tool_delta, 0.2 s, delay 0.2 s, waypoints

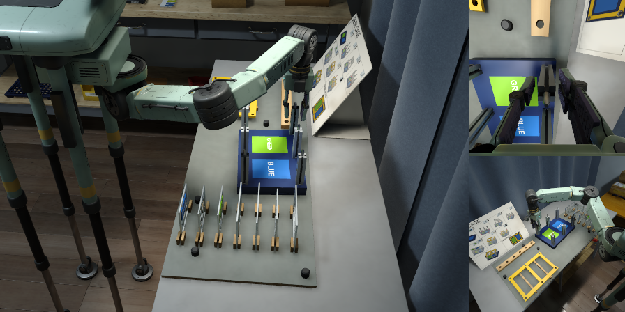R 190 827 1255, 0 100 0, 100 0 -2, 38. Base. Camera 1767, 0 62 78, 100 0 0

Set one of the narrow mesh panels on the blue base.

R500500467500499500500 B499499500
